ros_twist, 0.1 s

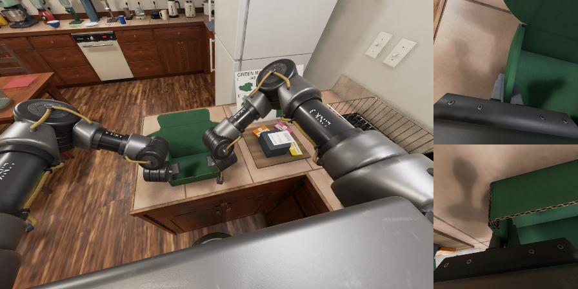R 488 -95 39, 50 0 -86, -1 100 0, 9. L 486 130 26, 48 0 -88, 1 -100 1, 9. Head -12 52. Camera 123 -16 644, 60 -13 -79, -21 -98 0

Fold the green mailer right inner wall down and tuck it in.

right_twist: {linear: {x: 0.001, y: -0.002, z: -0.060}, angular: {x: -0.03, y: 0.00, z: 0.00}}
right_gripper: {position: 0.008}
left_twist: {linear: {x: 0.000, y: 0.000, z: 0.000}, angular: {x: 0.00, y: 0.00, z: 0.00}}
left_gripper: {position: 0.000}
head: {pan: 0.00, tilt: 0.00}
